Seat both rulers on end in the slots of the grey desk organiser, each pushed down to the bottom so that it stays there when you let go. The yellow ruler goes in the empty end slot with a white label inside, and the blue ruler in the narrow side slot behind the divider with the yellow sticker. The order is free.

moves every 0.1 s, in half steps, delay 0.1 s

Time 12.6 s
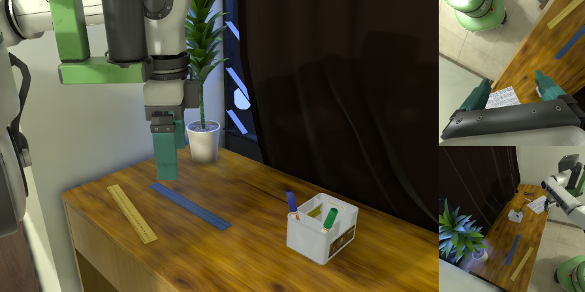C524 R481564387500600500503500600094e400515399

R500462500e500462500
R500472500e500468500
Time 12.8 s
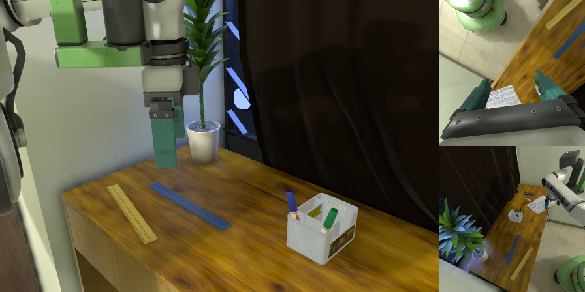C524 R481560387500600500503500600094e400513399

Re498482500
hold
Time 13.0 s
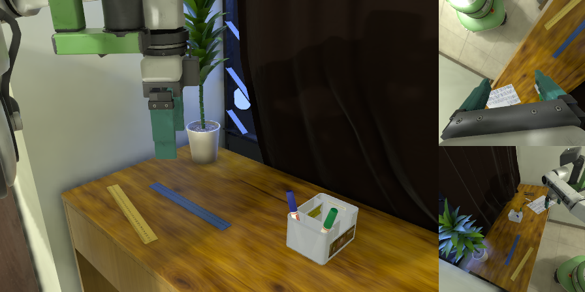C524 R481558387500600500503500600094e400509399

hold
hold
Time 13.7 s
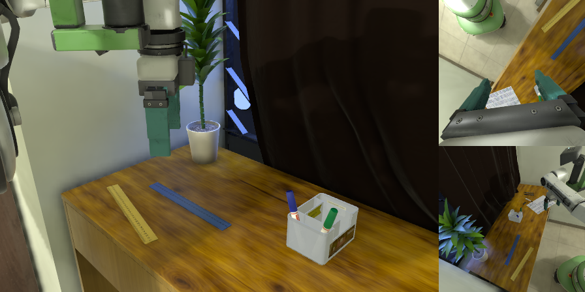C524 R476560394497600500508500600094e395512397

R435550580504526517500e470494481
R435556578506526517464e474482480
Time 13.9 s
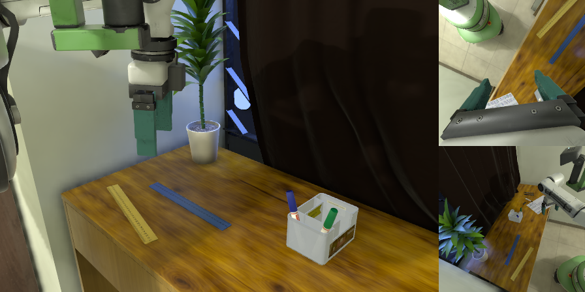C524 R470565402491600501516501599084e392512395

R437560578507526519500e480494486
R441564577507528519500e490508494
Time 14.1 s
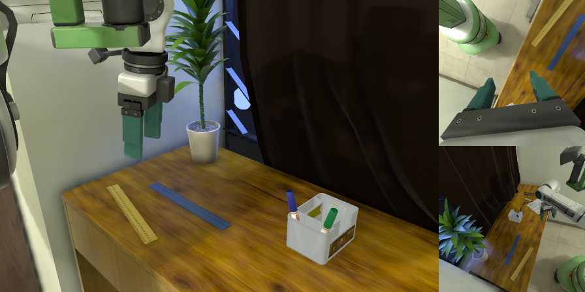C524 R462571410485599504526500597066e390511393

R445566578509528518500e493512498
R448566579511530518500
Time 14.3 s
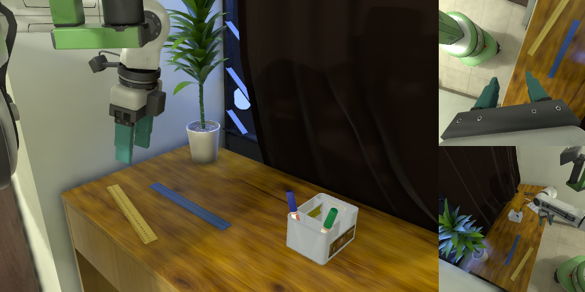C524 R458576417480598507534501594052e390512393

R452566580511530518500
R457566583511530518500
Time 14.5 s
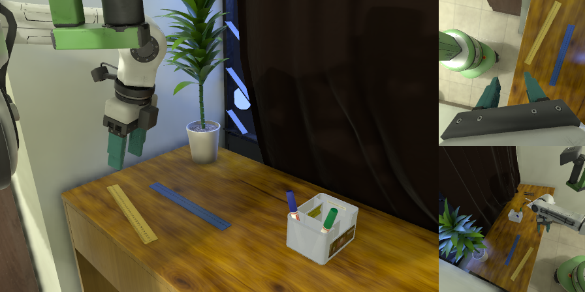C524 R450585427473595514546500589052e389515393

R461568584513530517500
R466570585514530515500e506534507
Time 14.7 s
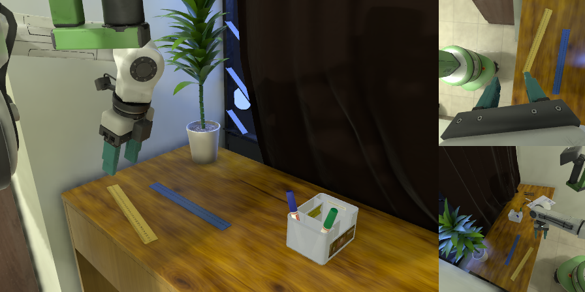C524 R445593436468593520556501583052e390518394

R472570585516530515500e511540510
R477570588516530515500
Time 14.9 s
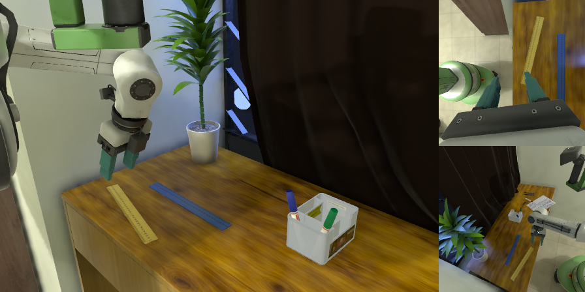C524 R441601445466590528564501577052e391522395

R484572586516530513500
R488576583516530513500
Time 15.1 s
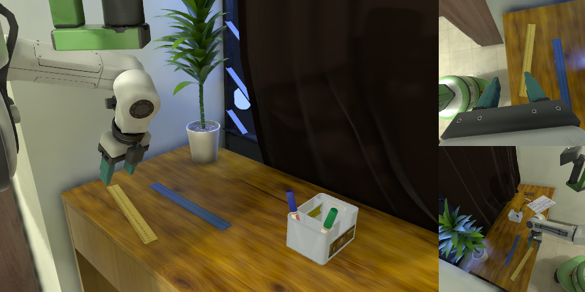C524 R439608455464586537572501569052e393527397

R495582578517528510500
R501586570516524508500
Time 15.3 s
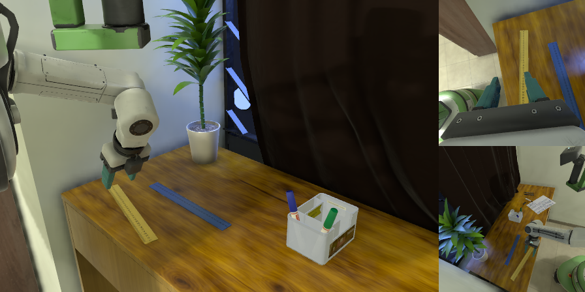C524 R437615461464583543578501563052e395529398

R505582552512518505500
R506574533507510502500
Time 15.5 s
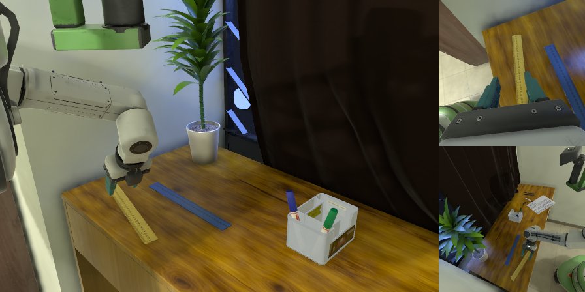C524 R437626470466578552584501554052e399538399

R506556517
R506538507
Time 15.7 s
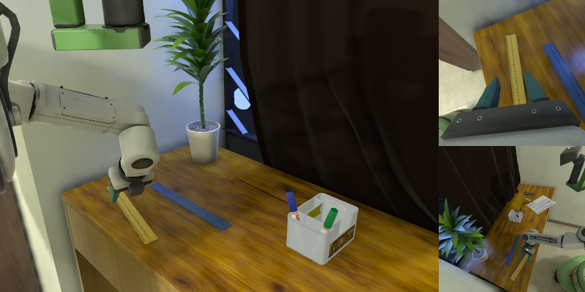C524 R437634473466577554585501552052e402543400

R502518501
R502506500
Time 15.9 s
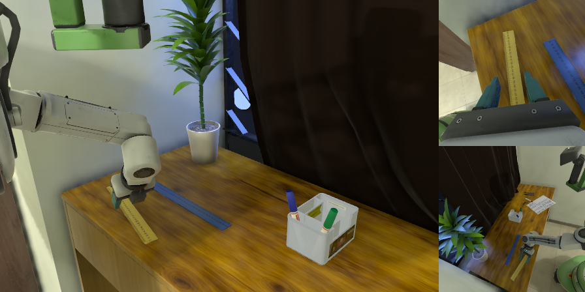C524 R437637474466577554585501552052e403545400

hold
R502500500
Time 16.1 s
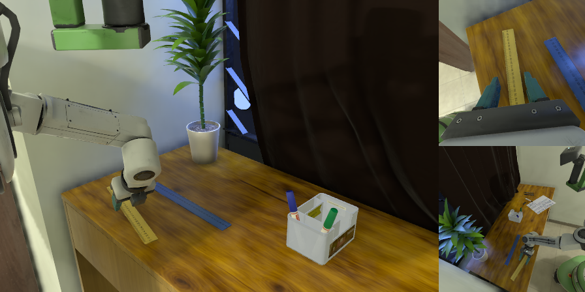C524 R437637474467577554585500552052e403545400

hold
R502504500
R500506502500502500500
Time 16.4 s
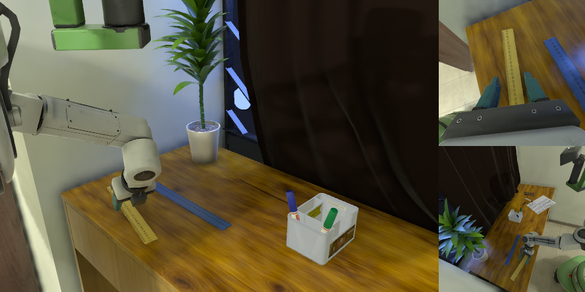C524 R437638474467577554585500552052e403545400

R500508502
R500508500500502500500
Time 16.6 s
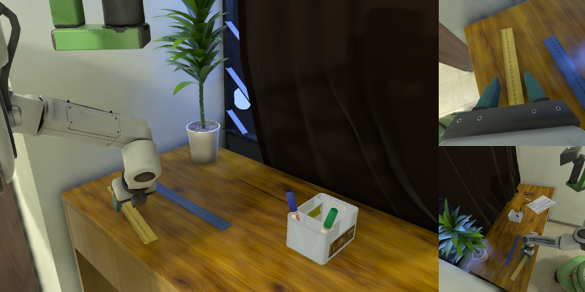C524 R438639474467577554586500551052e403545400

R502508500
R502508500500502500500
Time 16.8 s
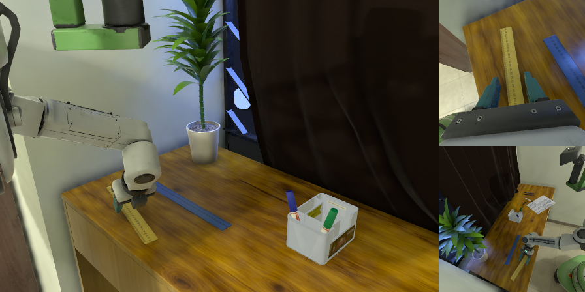C524 R438640474468577555586500551052e403546400

R502510500
R500510500
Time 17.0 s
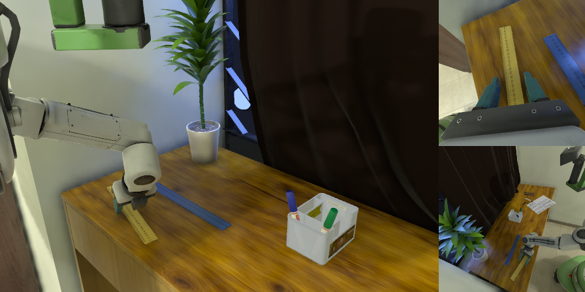C524 R438640474468577555587500550052e404546400

R500510500
R500512500
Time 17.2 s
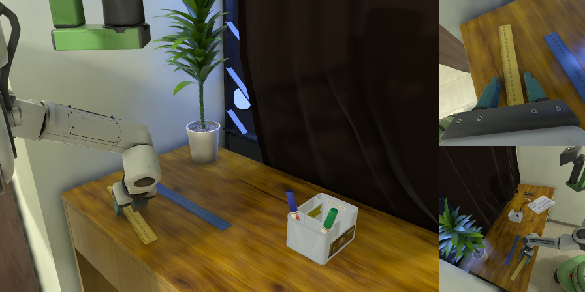C524 R438642474468577555587500550052e404547400

R500512500
R500500500
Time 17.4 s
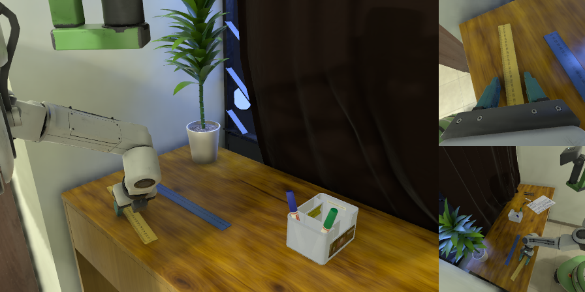C524 R438642474468577555587500550052e404548400

hold
hold
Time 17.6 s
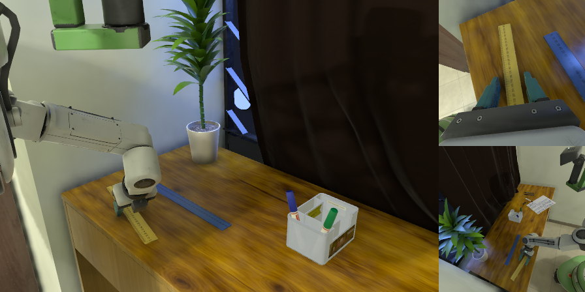C524 R438642474468577555587500550052e404548400

hold
hold
hold
R500500500500500500475
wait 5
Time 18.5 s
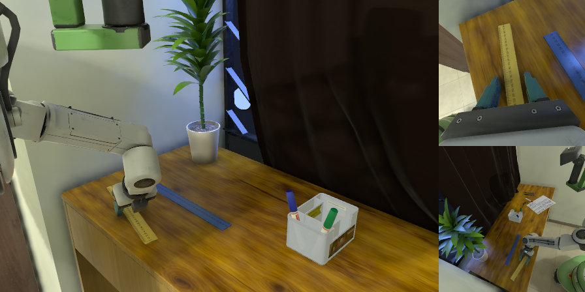C524 R438642474468577555587500550052e404548400

hold
hold
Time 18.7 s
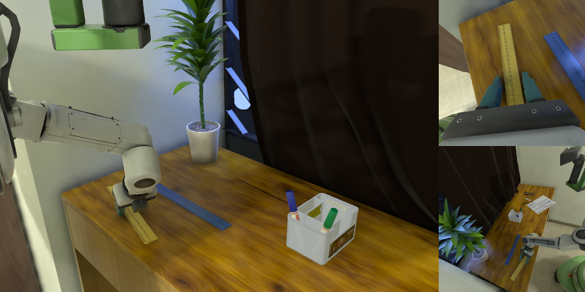C524 R438642474468577555587500550035e404548400

hold
hold
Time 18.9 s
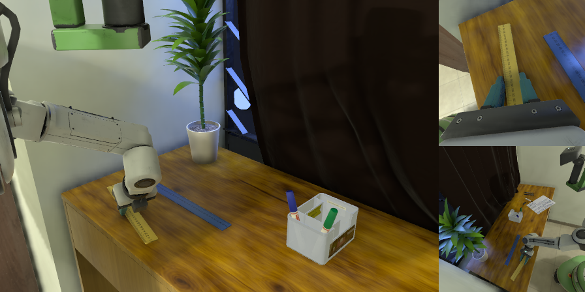C524 R438642474468577555587500550033e404548400

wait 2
R504480499498498499500
R512458497495496497500
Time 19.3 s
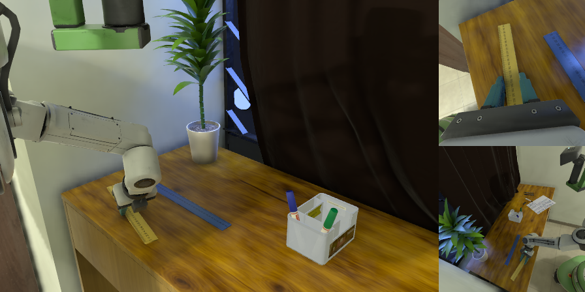C524 R438642474468577555586500550033e404547400

R528434495490486494500
R546420493483474490500
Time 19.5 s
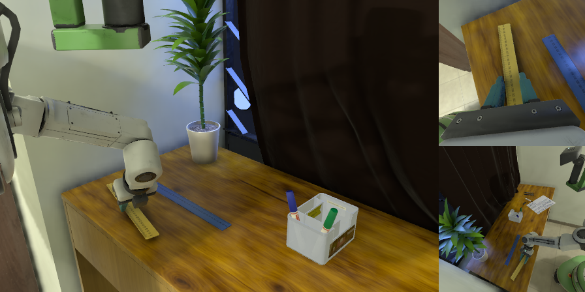C524 R439638474468579553586500551033e403545400

R564418490478468485500
R573424488477466481500
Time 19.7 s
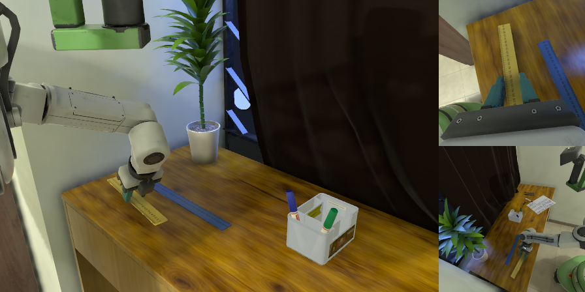C524 R444629473467583546581500559033e405541402

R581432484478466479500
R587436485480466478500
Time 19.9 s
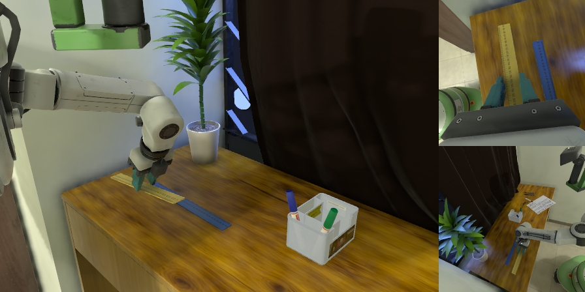C524 R454619471469590531570500571033e412538405

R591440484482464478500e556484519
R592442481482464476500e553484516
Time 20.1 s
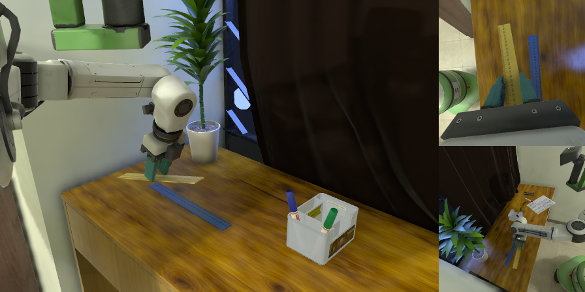C524 R463613470473594521561500579033e419537408

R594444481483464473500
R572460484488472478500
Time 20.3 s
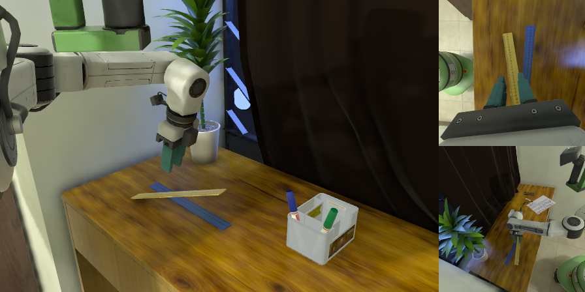C524 R471608468478597514552500585027e421536408

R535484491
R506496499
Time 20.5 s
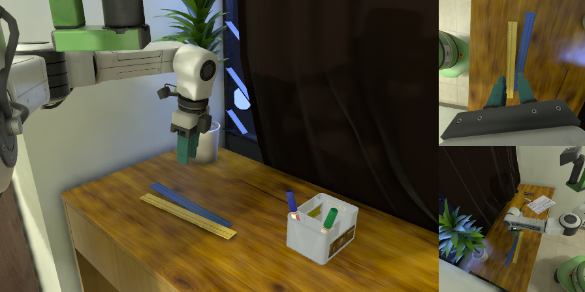C524 R480603467486599506541500591027e426536409

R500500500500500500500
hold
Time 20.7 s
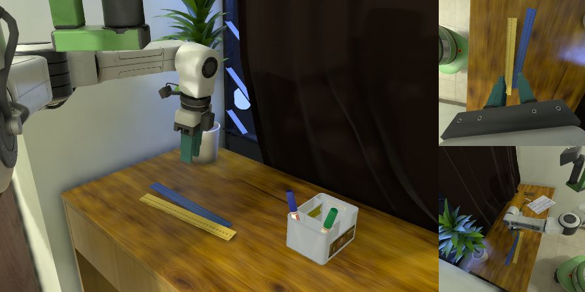C524 R480603466486599506541500591027e426536409

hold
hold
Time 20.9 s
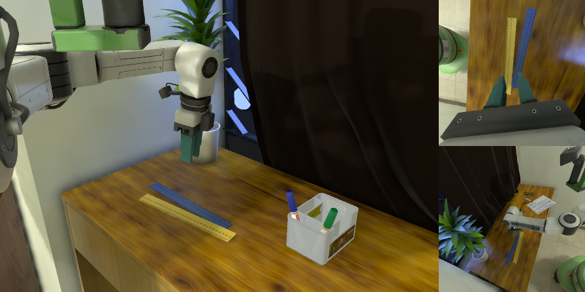C524 R481603466486599506541500591027e426536409

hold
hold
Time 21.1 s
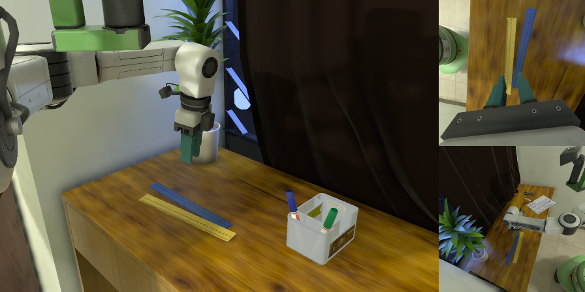C524 R480603466486599506541500591027e426536409

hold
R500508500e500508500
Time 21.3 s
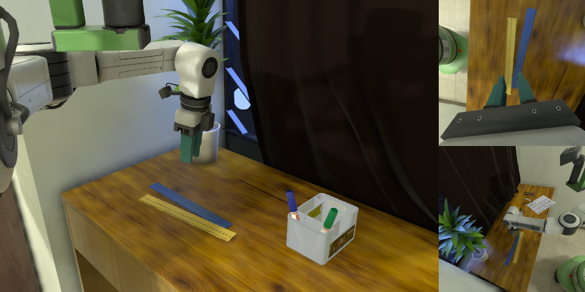C524 R480603467486599506541500591027e426536409

R500524500e500524500
R500538500e500540500
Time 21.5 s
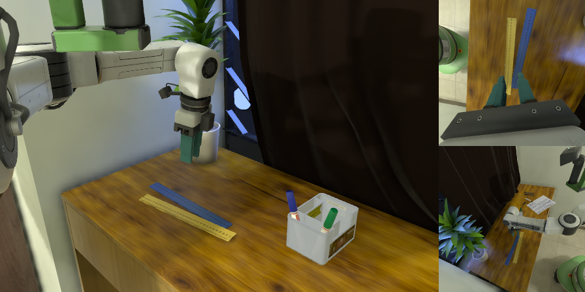C524 R480603467486599506541500591027e426536409

R500546500e500546500
R500544500e500546500
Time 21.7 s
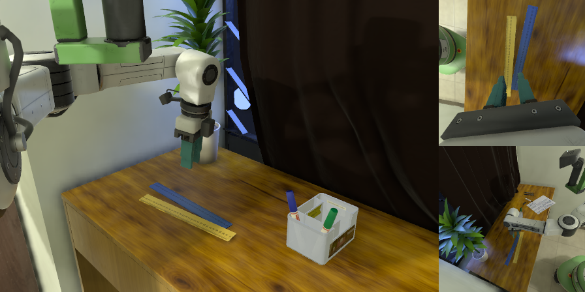C524 R480609467486599506541500591027e426543409

R500534500e500538500
R500518500
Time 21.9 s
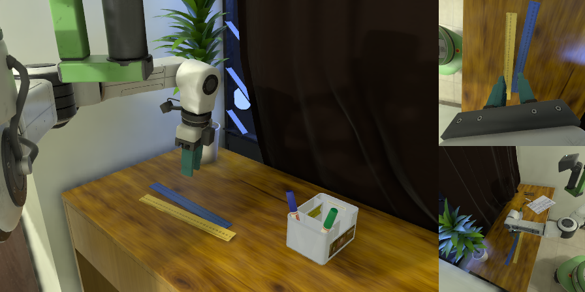C524 R480614467486599506541500591027e426548409

R500504498
hold
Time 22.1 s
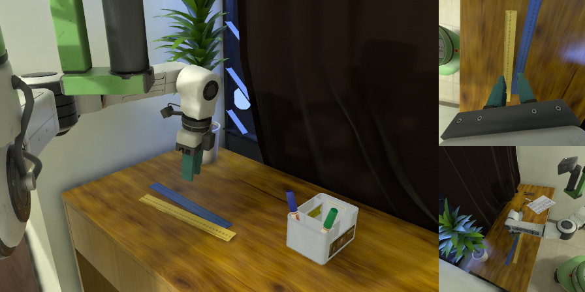C524 R480615467486599506541500591027e426548409

hold
hold
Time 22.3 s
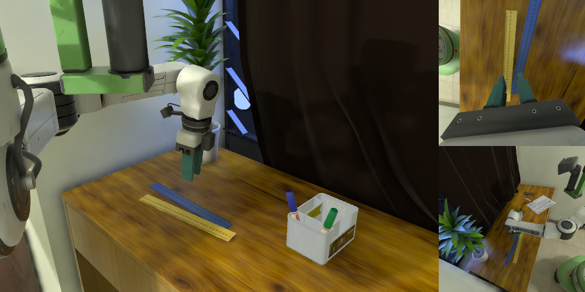C524 R480615466486599506541500591027e426548409

R484510512497504495515
R468522522493510487500
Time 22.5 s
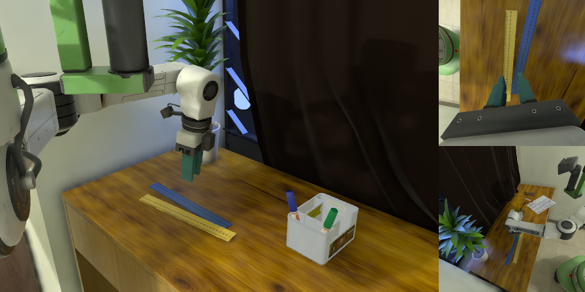C524 R479616467487599506542500591027e426549409

R458538529489516480500
R456550530487520474500
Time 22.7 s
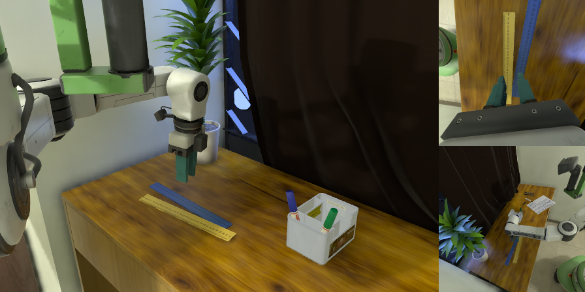C524 R475620470495600502547501588036e423552408

R453554526485522473500
R454554522484522475500
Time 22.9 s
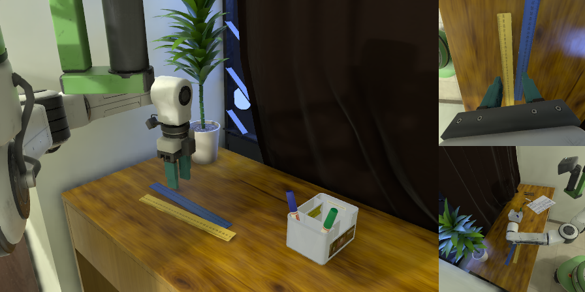C524 R471624473502600498552500585042e422555408

R462558514486518479500
R473560507490514484500
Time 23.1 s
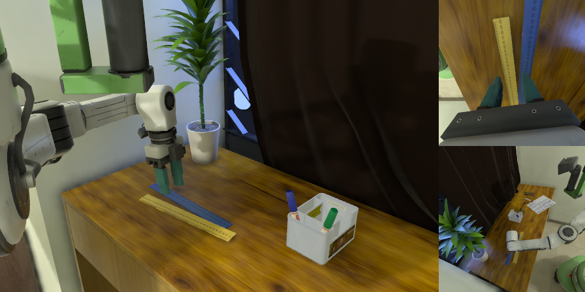C524 R466632475513599490560500580042e424562406

R484550502494508491500
R492536500
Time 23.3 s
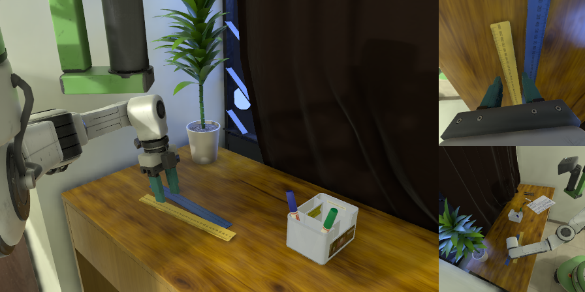C524 R464638475516598487563500578042e427565406

R498518500
hold
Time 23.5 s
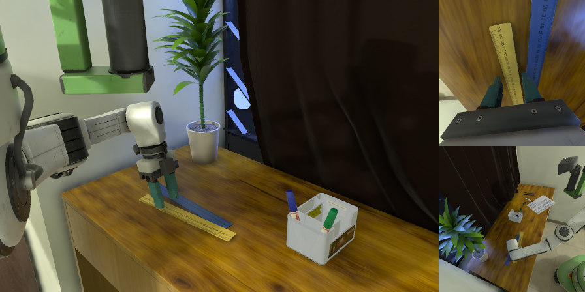C524 R463640475516598487563500578042e429566406

hold
hold
R500502500
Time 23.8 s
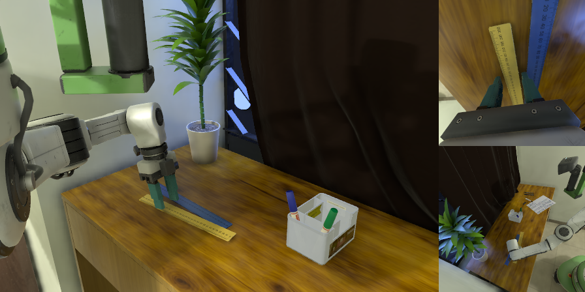C524 R463640475516598487563500578042e429566406

R500504500
R500508500
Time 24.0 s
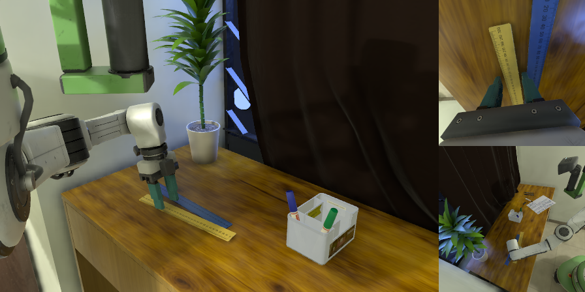C524 R463641475516598487563500578042e429566406

R500508500
R500508500
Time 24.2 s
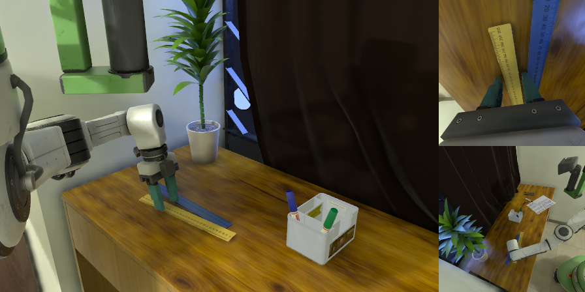C524 R463641475516598487563500578042e429566406

R500508500
R500510498
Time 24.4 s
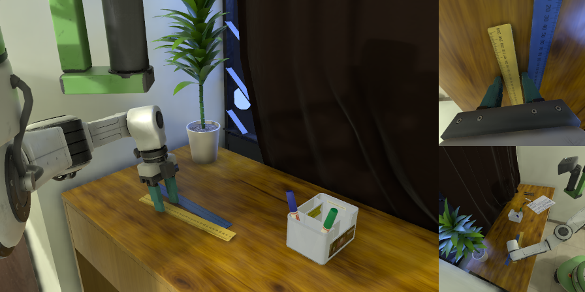C524 R463643475516598487563500578042e430567406

R500512498
R500512500
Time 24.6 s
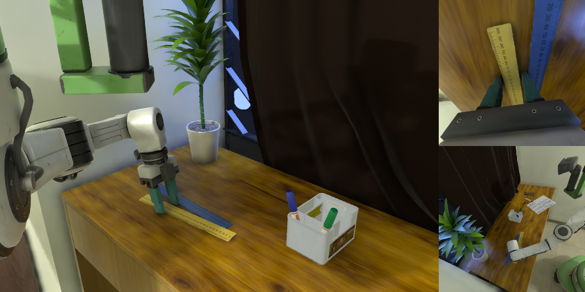C524 R463643475516598487563500578042e430567406

R500500500
hold
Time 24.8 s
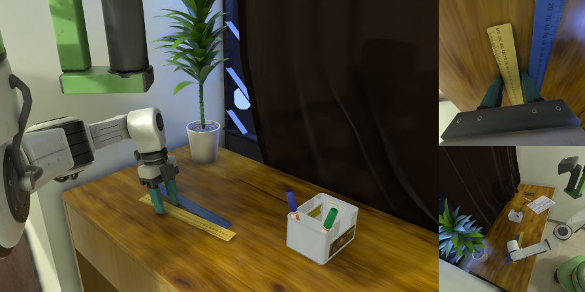C524 R463643475516598487563500578042e430567406

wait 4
R500500500500500500485
hold
hold
